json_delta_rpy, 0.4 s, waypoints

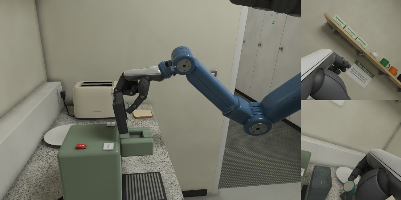R 823 -474 229, 39 4 -92, 82 -47 33, 16, tips 21 41 176, 22 93 178, 9 64 89, -15 61 79, -31 60 72. L 655 26 598, 47 -88 -6, -86 -44 -27, 136, tips 21 15 175, 30 -148 177, 6 -149 178, -18 -150 173, -40 -147 146. Camera 829 288 538, -13 -93 -35, -99 13 2

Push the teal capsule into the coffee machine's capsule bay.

{"right": {"position": {"x": -34.4, "y": 65.8, "z": 41.7}, "rotation": {"roll": 16.5, "pitch": -7.8, "yaw": -19.3}, "grip": 0.01, "thumb": {"thumb_x": 0.9, "thumb_y": 12.3, "thumb_z": -2.8}, "index": {"index_x": 0.8, "index_y": -11.5, "index_z": -2.9}, "middle": {"middle_x": 0.0, "middle_y": -0.1, "middle_z": 0.3}, "ring": {"ring_x": -0.4, "ring_y": 0.5, "ring_z": -0.4}, "little": {"little_x": 0.7, "little_y": -0.2, "little_z": 0.5}}, "left": {"position": {"x": -0.1, "y": 0.3, "z": 0.0}}}
